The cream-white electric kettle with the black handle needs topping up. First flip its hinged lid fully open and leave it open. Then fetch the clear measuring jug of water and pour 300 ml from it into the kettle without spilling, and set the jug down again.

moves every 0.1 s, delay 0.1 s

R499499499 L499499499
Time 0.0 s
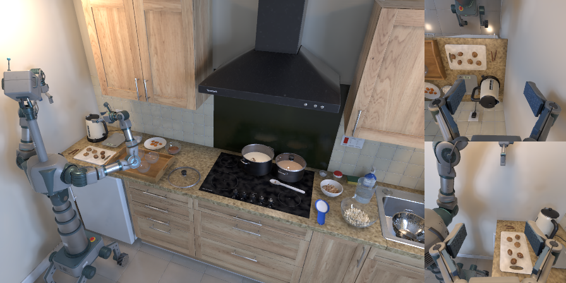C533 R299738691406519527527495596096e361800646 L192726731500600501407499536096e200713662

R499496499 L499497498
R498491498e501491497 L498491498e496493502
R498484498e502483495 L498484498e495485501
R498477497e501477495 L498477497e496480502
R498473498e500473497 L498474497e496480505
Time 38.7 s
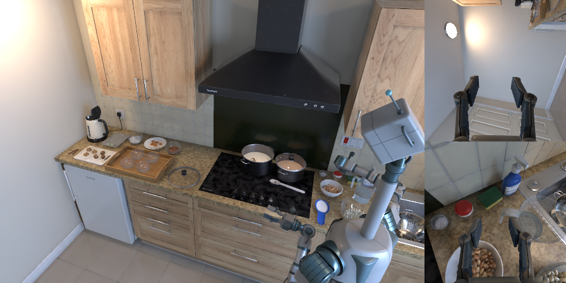C533 R734808627564565541559493420048e750774543 L575786515411478541480597509057e595843432

R499504489505509498500
R499502492503506499500
R500500495
hold
hold
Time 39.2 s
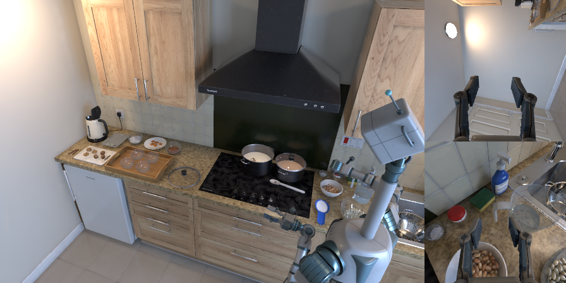C533 R734810623569561537549498413048e749776543 L575786515411478541480597509057e595843432

hold
hold
hold
R500498499
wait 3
R503505500500501500496
R508513503500502500489
R512522507
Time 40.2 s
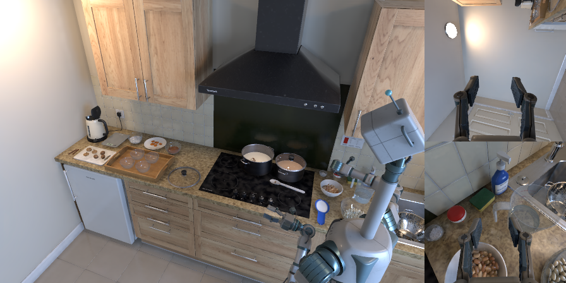C533 R735812623570562536548497412042e749776543 L574786515411478541480597509057e595843432

R515527509500502500496
R517527510e495506502
R518523509501501500500
R517517508
R515514506
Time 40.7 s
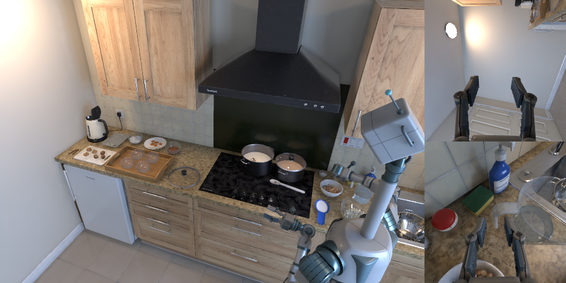C533 R744826629571561534546497411032e747780544 L575786515411478541480597509057e595843432

R513510505
R510507504
R505503502
hold
hold
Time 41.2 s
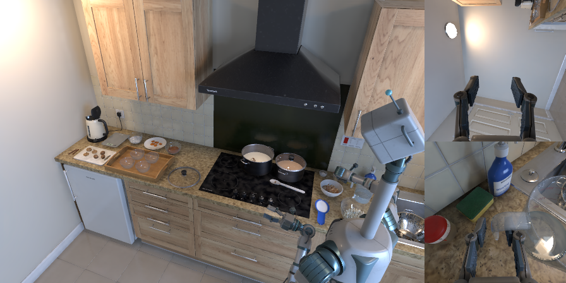C533 R749831632571561535546497411033e747781544 L575786515411478541480597509057e595843432

R500497498500500500467
hold
hold
hold
hold
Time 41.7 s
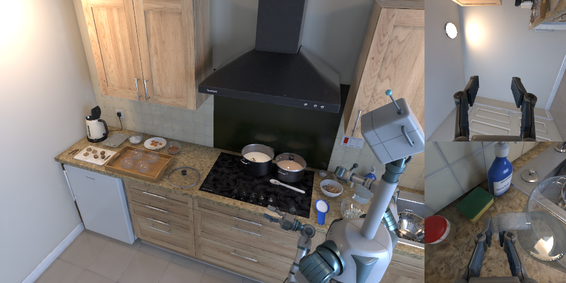C533 R749831632571562534546497411009e747781544 L575786515411478541480597509057e595843432

hold
hold
hold
R500491498
R500483498
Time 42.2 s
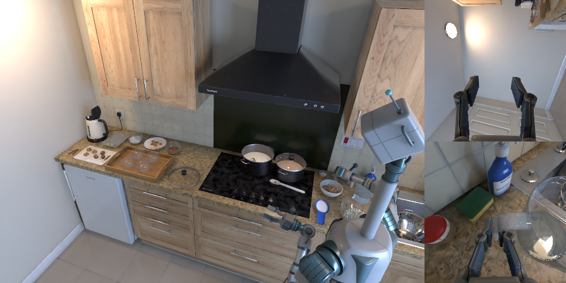C533 R749831632571562534546496411009e747780543 L575786515411478541480597509057e595843432

R500472498 L500498498
R499464497
R495455497499498499500
R489451496499495499500
R481450494500490499500
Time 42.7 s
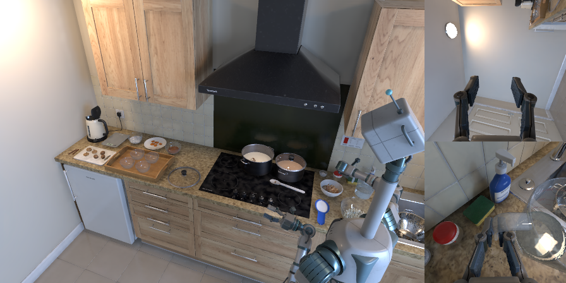C533 R749818632570562536547498412009e750776543 L575785515411478541479597509057e595843432

R473455492500486499500
R468461491499484499500
R464468490499483499500
R462475490499482499500
R463479491500481499500
